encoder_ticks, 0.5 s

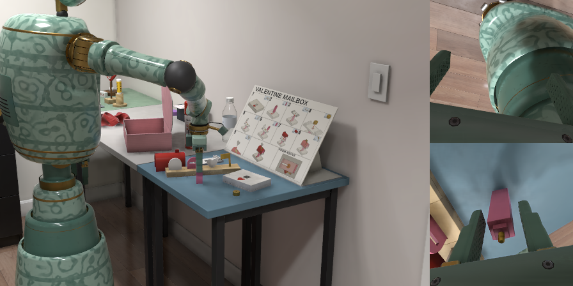R joints 84 64 -112 110 92 -72 102, 389 -330 839, 0 0 -100, -50 -87 0, 39. L joints -34 6 -21 121 21 -99 51, 140 158 703, 0 0 -100, 0 -100 0, 110. Torso joints 358. Base. Camera -628 -1951 1484, 53 80 -28, 83 -55 0
3003,2772,770,3299,3095,1227,3209,39,1665,2116,1810,3425,2292,925,2633,110,358,0,0,2048

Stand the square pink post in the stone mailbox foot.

3010,2776,772,3306,3103,1218,3211,0,1665,2116,1810,3425,2292,925,2633,110,358,0,0,2048
